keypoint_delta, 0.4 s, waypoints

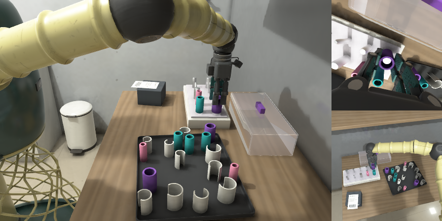R 197 415 891, 0 100 0, 7 0 -100, 34. Base. Camera 526, 0 47 88, 100 0 0

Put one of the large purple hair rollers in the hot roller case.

R500501500498500509500500488 B501500500
